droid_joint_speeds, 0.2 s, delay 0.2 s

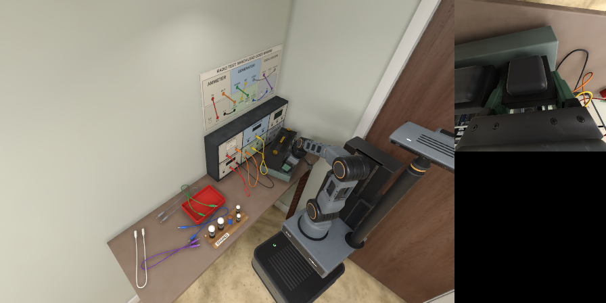R joints 112 -11 132 19 48 -62, -24 -320 101, 15 -29 -95, 88 47 0, 66. Torso joints 365. Base. Camera 767 248 1039, -40 -62 -68, -84 54 1

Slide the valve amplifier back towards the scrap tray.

[-0.02, -0.01, 0.00, -0.02, 0.00, 0.03, 0.39, -0.001, 0.001, 0.000, 0.01]
